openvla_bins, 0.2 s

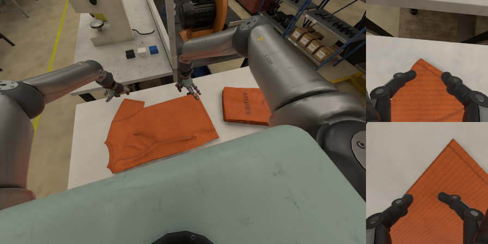R 10 -207 836, -2 40 92, 91 40 -16, 40, tips 0 -32 145, 23 102 129, 0 25 147, -23 103 129. L -411 -187 829, -9 12 99, 96 -27 12, 40, tips 0 32 145, 23 -103 129, 0 -25 147, -23 -102 130. Base. Camera 740, 0 -44 -90

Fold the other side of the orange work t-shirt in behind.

135 124 130 131 119 107 45 128 132 127 128 127 129 128 123 127 128 127 129 128 129 131 128 127 128 46 128 125 128 128 129 129 128 133 126 128 129 128 128 128 128
